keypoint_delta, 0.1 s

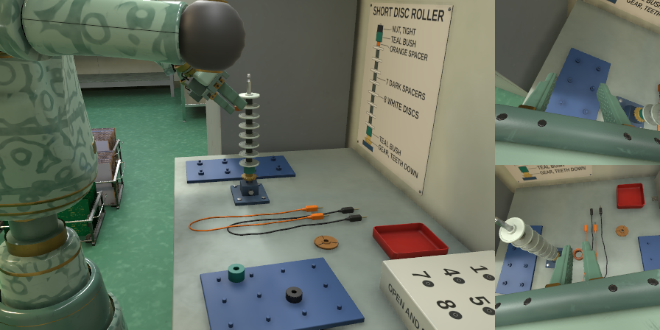R -21 213 901, 67 69 27, 37 -1 -93, 16. L -64 306 1236, 68 69 23, 32 -1 -95, 63. Base. Camera 501, 0 37 93, 100 0 0

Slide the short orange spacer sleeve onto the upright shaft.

R509465532495501507495501517 L500500500499501501499500501
